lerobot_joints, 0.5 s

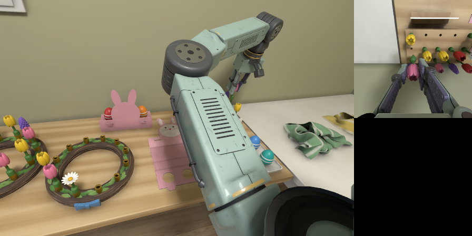R joints 23 111 86 76 85 92 115, 539 -556 146, 22 -15 -97, 56 83 0, 24. Torso joints 553. Camera 311 132 455, 49 -66 -58, -77 -64 8
{"j1.pos": 23.2, "j2.pos": 110.6, "j3.pos": 86.3, "j4.pos": 75.7, "j5.pos": 84.6, "j6.pos": 92.0, "j7.pos": 114.6, "grip.pos": 20, "t1.pos": 552.5}

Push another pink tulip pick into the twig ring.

{"j1.pos": 6.4, "j2.pos": 114.1, "j3.pos": 79.0, "j4.pos": 87.7, "j5.pos": 79.7, "j6.pos": 95.0, "j7.pos": 115.3, "grip.pos": 17, "t1.pos": 552.5}
